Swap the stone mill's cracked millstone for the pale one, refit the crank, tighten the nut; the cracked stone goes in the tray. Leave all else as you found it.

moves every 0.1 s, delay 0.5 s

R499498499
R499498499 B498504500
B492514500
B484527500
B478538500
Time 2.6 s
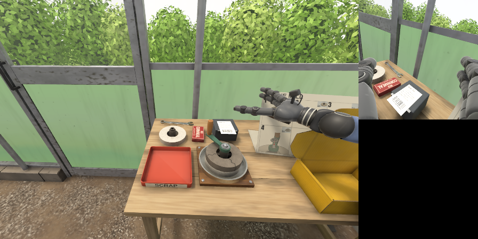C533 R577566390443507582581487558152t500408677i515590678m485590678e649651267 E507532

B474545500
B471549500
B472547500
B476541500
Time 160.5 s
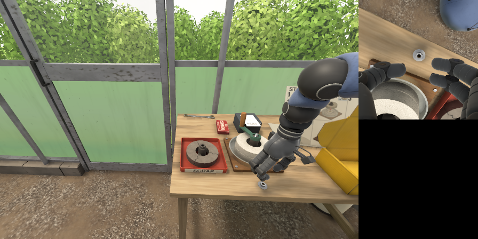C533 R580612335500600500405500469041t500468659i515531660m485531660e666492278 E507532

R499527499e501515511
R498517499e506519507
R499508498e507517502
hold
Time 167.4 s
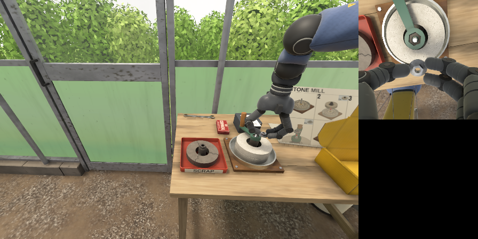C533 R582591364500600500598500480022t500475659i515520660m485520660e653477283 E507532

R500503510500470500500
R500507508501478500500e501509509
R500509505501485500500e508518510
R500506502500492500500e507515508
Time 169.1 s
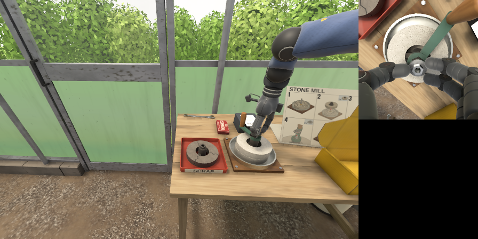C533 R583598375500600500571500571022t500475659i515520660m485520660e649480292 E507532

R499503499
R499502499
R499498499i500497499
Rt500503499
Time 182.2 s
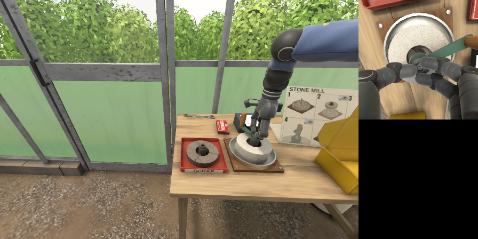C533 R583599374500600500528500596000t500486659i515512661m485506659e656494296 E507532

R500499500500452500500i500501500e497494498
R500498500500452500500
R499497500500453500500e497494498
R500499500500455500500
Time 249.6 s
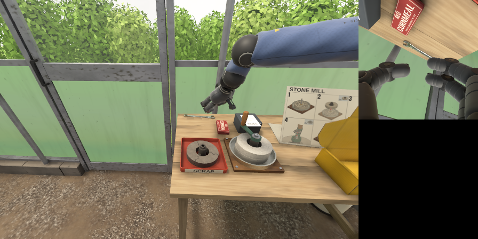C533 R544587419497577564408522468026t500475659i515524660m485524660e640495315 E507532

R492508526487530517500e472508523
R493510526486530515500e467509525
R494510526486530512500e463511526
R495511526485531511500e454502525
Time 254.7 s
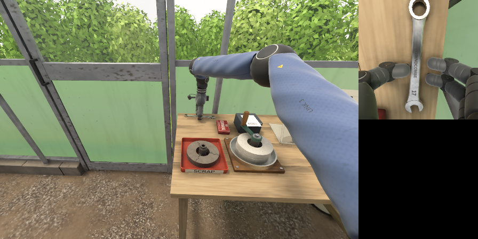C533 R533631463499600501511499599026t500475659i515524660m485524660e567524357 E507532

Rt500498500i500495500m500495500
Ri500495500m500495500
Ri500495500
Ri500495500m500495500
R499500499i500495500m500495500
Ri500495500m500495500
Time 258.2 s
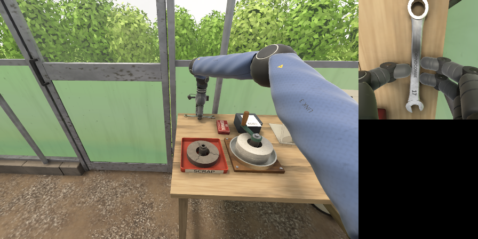C533 R533631463499600501511499599015t500476659i515513661m485514660e567524357 E507532

hold
Ri500500499
hold
R499501499499499499500
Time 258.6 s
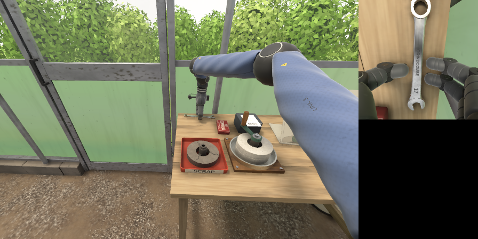C533 R534630462499600501511499599027t500473659i515523661m485523661e568523357 E507532

R498503499499498499500
R498505499
R500504499
R500498498
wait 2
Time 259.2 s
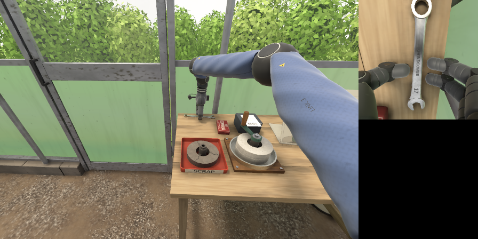C533 R533630462500600500509500600027t500475659i515523660m485524661e567523357 E507532

hold
hold
hold
Rt500503500i500497501m500496500
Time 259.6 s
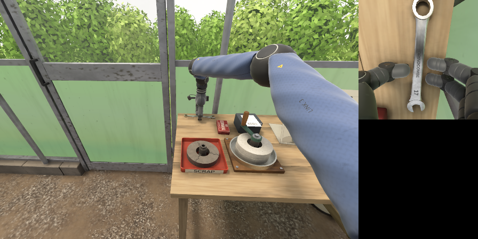C533 R533631462500600500509500600027t500475659i515524660m485524660e566524357 E507532

Rt500505500i500496501m500495500
Ri500495500m500495500
Rt500504500i500495500m500495500
Rt500503500i500495500m500495500
Rt500503500i500495500m500495500
Rt500499500i500495500m500495500
Rt500502498i500498498m500498498
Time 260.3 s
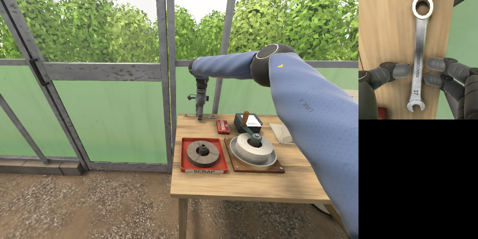C533 R533631462500600500509500600024t500476659i515522660m485522660e567524357 E507532

R499500499i500499498
Rt500505498i500498499m500498499
Rt500504499
hold
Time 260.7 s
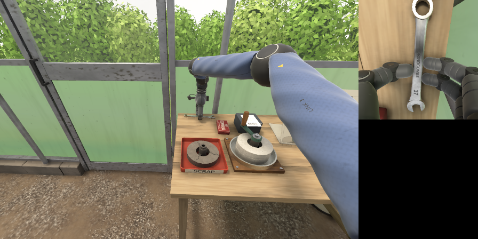C533 R533631462500600500509500600013t500481659i515516660m485516661e567524357 E507532

hold
hold
hold
hold
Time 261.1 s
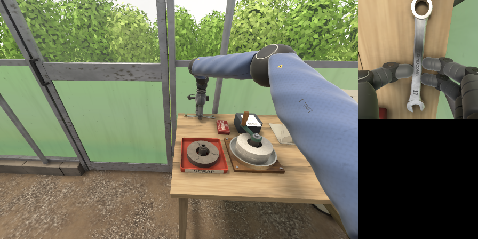C533 R533631462500600500509500600012t500481658i515515659m485515659e566524357 E507532

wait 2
R500498499
R499494499
R499490498
R499485497i500497499m500497499
R502475494500499500500
R504465489500496500500t500504498i500496498m500496498
R509459478500492500500t500505498m500495498
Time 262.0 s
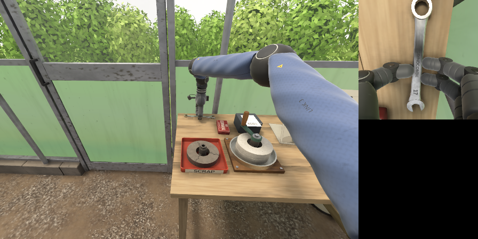C533 R533631462500600500509500600011t500481658i515515660m485515660e566524357 E507532

R513459468499488501500i500495498e533464483
R516459463499487501500t500506497m500494497e536462479
R515459462499487501500e534464478
R514460463499486501500e531468477
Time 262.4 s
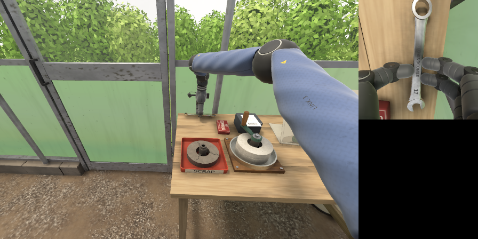C533 R534625461500600500508500600010t500482659i515514660m485514661e568520356 E507532

R515459463499486501500t500507496i500494496m500493496e529469476
R515460463499486500500e526471475
R516460463499486500500t500508496i500493496e525472474
R516463460499485501500e527474472
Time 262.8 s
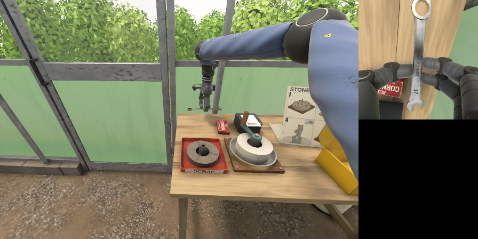C533 R539607450499600501492499600010t500482659i515514661m485514661e583503348 E507532

R517467458499485501500t500509495m500492496e529476470
R520475454499483501500e533480468
R521485451499482501500t500510494i500492495m500491495e537486468
R521493449499481501500e539491467
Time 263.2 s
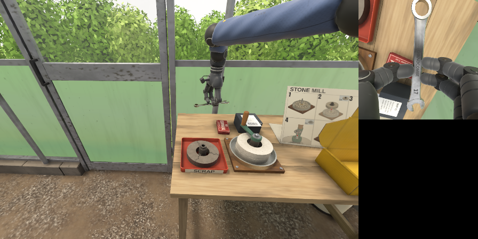C533 R545590434498600501472499596010t500482659i515514660m485514661e598487336 E507532

R521496449499480501500e539495467
R522499448499480501500t500512494i500491495m500490495e539497466
R522500448499481501500e538499465
R521502449500481501500t500512493i500490494m500489494e537502465
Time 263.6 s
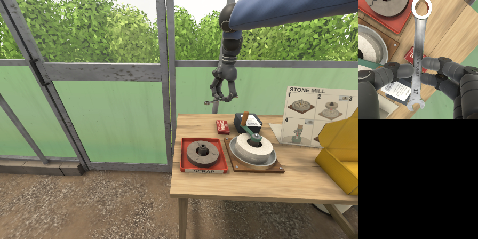C533 R552578419497600501454498589010t500482659i515514660m485514661e613476321 E507532

R521506449500481501500e536506465
R521512450499482501500e535510467
R520517452499482501500e535514469
R520521453500482500500e534516470
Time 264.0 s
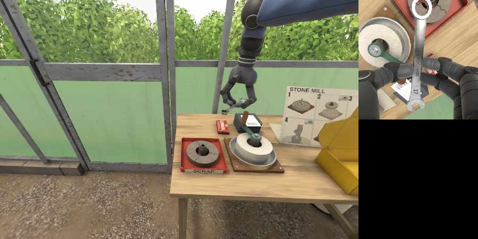C533 R563576394496600501427496569010t500482659i515514660m485514661e630472305 E507532

R520523453500482500500e533519471
R519523454500483501500e533521469
R518522455500483501500e531522468
R516520459500485501500e527522471
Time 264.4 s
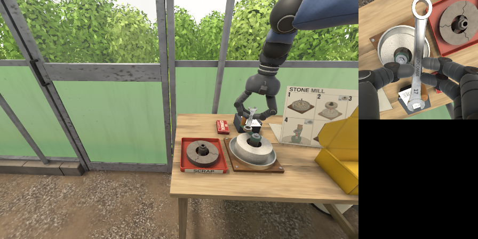C533 R572579373494600501411494546009t500482659i515514661m485514661e646474288 E507532

R513515466500488500500
R510511474500490500500
R506508483500493500500
R503503491
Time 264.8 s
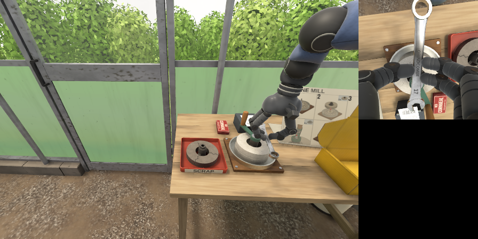C533 R581589353493600501402493520009t500482659i515514661m485514661e661481274 E507532

hold
hold
hold
hold
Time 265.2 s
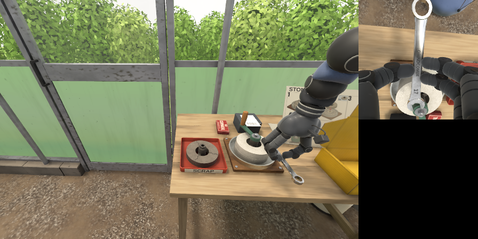C533 R587597338492600500400492501009t500482659i515514661m485514661e670489263 E507532

hold
R499498500
hold
hold
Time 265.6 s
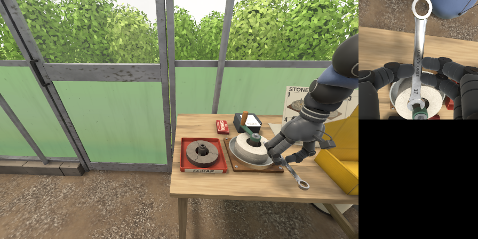C533 R588598336492600500400492498009t500482659i515514661m485514661e672491262 E507532

hold
R499498506500499500500
R499499513500497501500
R499501518499496501500e496499511
R499502519499496501500e495498512
R498502515500496500500
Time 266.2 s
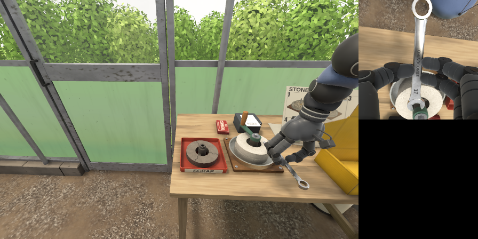C533 R588598336492600500400492498009t500482659i515514661m485514661e672491262 E507532

R497502509501497500500
R497500506501498500500
R498499504
R499498504
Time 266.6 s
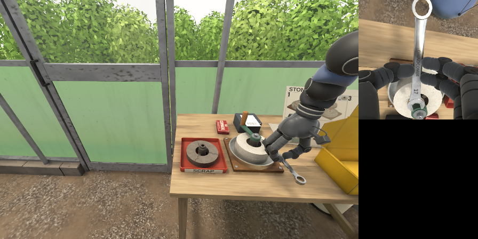C533 R588599341491600499401491495009t500482659i515514661m485514661e670490265 E507532

R498498503500501500500
R491498501500506500500
R484498500501511500500
R482498499501514500500
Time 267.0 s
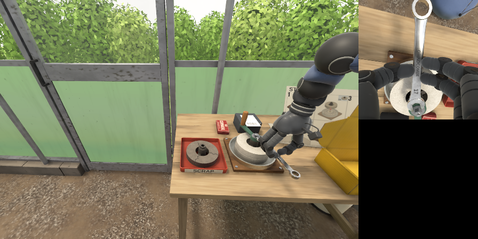C533 R588600346490600498401490490009t500482659i515514661m485514661e668489270 E507532

R483498500500516500500e495498507
R485498502500515500500e494497508
R487498504500512500500e496499507
R491498506500509500500
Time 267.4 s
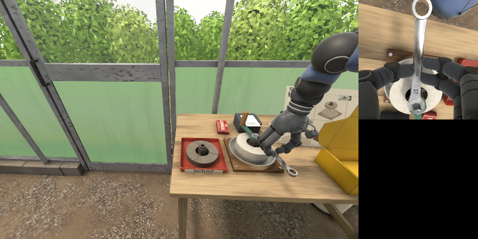C533 R586600348490600498401490494009t500482659i515514661m485514661e667489271 E507532

R495498507501505500500
R498498507
R499499506
R497500504500503500500
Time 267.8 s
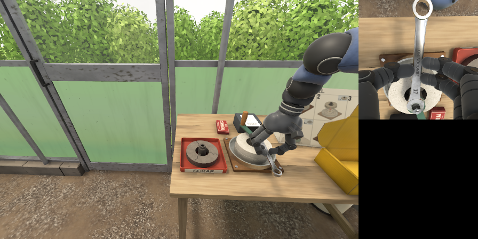C533 R580600348491600500402491516009t500482659i515514661m485514661e664488275 E507532

R494500502500507500500
R493499503500508500500
R493498503500508500500
R493498503500507500500
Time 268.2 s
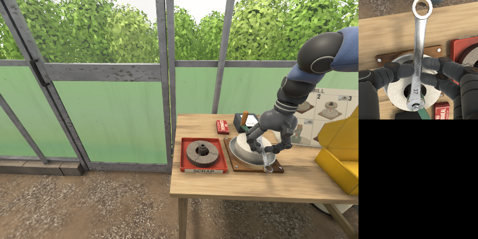C533 R577600352491600502404491525009t500482659i515514661m485514661e663487278 E507532

R493498503500506500500
R493498502
R494498502501502501500t500515492i500498500e500500499
Rt500516491
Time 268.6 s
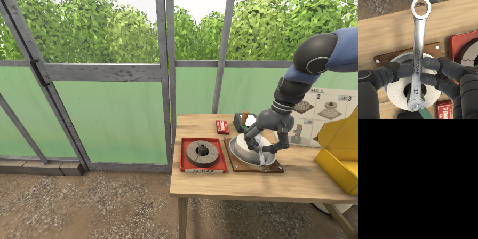C533 R576601353491600502406491533010t500482659i515513660m485514661e662487280 E507532

hold
R495499501500500500500
R496499501500498500500
R497498500500497501500
